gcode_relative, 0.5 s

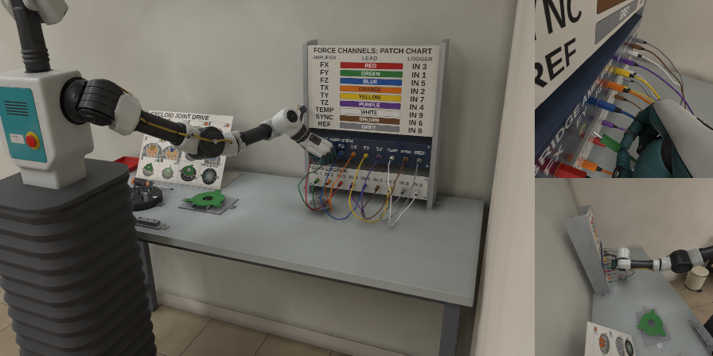R 610 -597 150, 40 -2 -92, -4 -100 0, 0, tips 17 37 106, 19 53 108, 7 45 64, -10 43 56, -22 41 51. Base. Camera -932 -1103 736, 84 40 -36, 41 -91 -5

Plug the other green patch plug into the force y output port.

G91 G1 X10.5 Y-0.2 Z0.0 A0.3 B-0.5 C3.6 S0.6
